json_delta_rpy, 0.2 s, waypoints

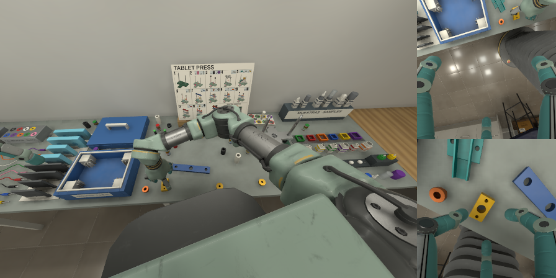R 399 88 74, 0 0 -100, -21 -98 0, 64, tips 0 -40 147, 35 20 147, -35 20 147. L 329 331 451, 0 0 -100, 0 -100 0, 142, tips 0 82 147, 71 -41 147, -71 -41 147. Base. Camera 98 -21 681, 59 -20 -78, -31 -95 0

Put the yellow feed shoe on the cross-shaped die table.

{"right": {"position": {"x": -0.2, "y": 0.4, "z": -8.3}, "thumb": {"thumb_x": 0.0, "thumb_y": -0.3, "thumb_z": -0.1}, "index": {"index_x": 0.6, "index_y": 0.3, "index_z": -0.2}, "middle": {"middle_x": -0.5, "middle_y": 0.2, "middle_z": -0.1}}, "left": {"position": {"x": -0.1, "y": 0.2, "z": 0.0}, "rotation": {"roll": 0.1, "pitch": 0.0, "yaw": 0.0}}, "base": {"forward": 0.0, "left": 0.1, "turn_left": 0.0}}
